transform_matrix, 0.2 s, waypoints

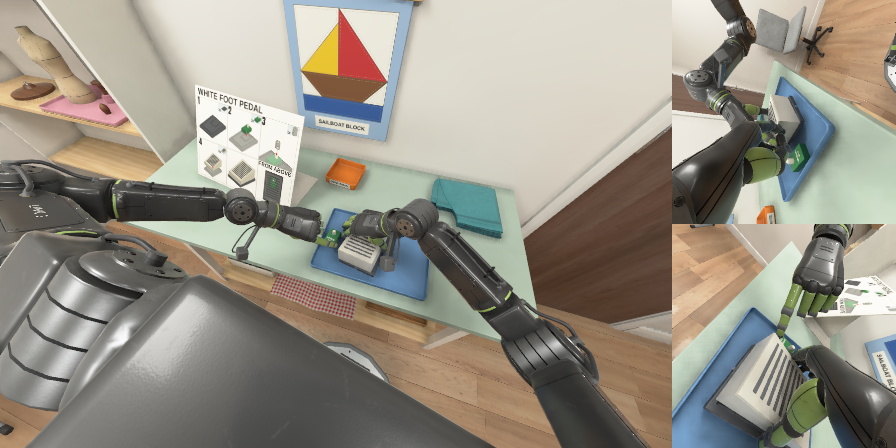R 420 118 41, 20 -3 -98, 0 100 -3, 96, tips 15 -15 122, 21 111 122, 4 103 125, -13 103 122, -27 96 107. L 370 247 63, 56 -4 -83, -5 99 -9, 0, tips 33 -78 95, 29 -109 121, 5 -41 64, -10 -38 59, -22 -37 55. Base. Head 28 54. Camera 86 37 590, 52 27 -81, 46 -89 0
right matrix: -0.980 -0.003 0.201 0.420 -0.010 0.999 -0.030 0.118 -0.201 -0.032 -0.979 0.041; gripper: 0.096; thumb: 0.015 -0.015 0.122; index: 0.021 0.111 0.122; middle: 0.004 0.103 0.125; ring: -0.013 0.103 0.122; little: -0.027 0.096 0.107
left matrix: -0.828 -0.054 0.559 0.370 -0.093 0.995 -0.042 0.247 -0.554 -0.087 -0.828 0.063; gripper: 0.000; thumb: 0.033 -0.078 0.095; index: 0.029 -0.109 0.121; middle: 0.005 -0.041 0.064; ring: -0.010 -0.038 0.059; little: -0.022 -0.037 0.055
base: 0.000 0.000 0.000
head: 0.482 0.943

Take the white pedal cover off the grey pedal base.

right matrix: -0.980 -0.006 0.198 0.421 -0.012 1.000 -0.026 0.118 -0.197 -0.028 -0.980 0.045; thumb: 0.015 -0.014 0.122; index: 0.021 0.108 0.123; middle: 0.004 0.100 0.125; ring: -0.013 0.096 0.121; little: -0.027 0.089 0.110
left matrix: -0.824 -0.060 0.564 0.371 -0.098 0.995 -0.036 0.247 -0.559 -0.085 -0.825 0.062; little: -0.022 -0.037 0.054
base: 0.000 0.000 0.001
head: 0.481 0.943
